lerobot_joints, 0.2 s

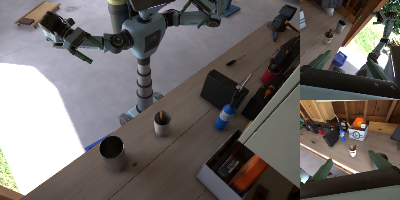R joints 58 119 -16 92 -34 84 -34, 261 -489 528, 72 44 -54, 57 -82 8, 110. L joints 99 27 -38 92 -59 88 15, 358 39 533, -6 -84 -54, -93 -16 34, 110. Torso joints 401. Camera 932 -762 1066, -46 41 -79, 66 75 0
{"right_j1.pos": 57.8, "right_j2.pos": 119.3, "right_j3.pos": -15.9, "right_j4.pos": 91.7, "right_j5.pos": -34.3, "right_j6.pos": 83.9, "right_j7.pos": -34.0, "right_grip.pos": 100, "left_j1.pos": 99.4, "left_j2.pos": 26.8, "left_j3.pos": -38.1, "left_j4.pos": 91.7, "left_j5.pos": -59.4, "left_j6.pos": 88.4, "left_j7.pos": 14.9, "left_grip.pos": 100, "t1.pos": 401.5}

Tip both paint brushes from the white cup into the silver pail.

{"right_j1.pos": 57.6, "right_j2.pos": 120.9, "right_j3.pos": -20.0, "right_j4.pos": 94.7, "right_j5.pos": -32.6, "right_j6.pos": 78.8, "right_j7.pos": -35.8, "right_grip.pos": 100, "left_j1.pos": 99.3, "left_j2.pos": 26.8, "left_j3.pos": -38.2, "left_j4.pos": 91.6, "left_j5.pos": -59.5, "left_j6.pos": 88.3, "left_j7.pos": 14.9, "left_grip.pos": 100, "t1.pos": 401.9}
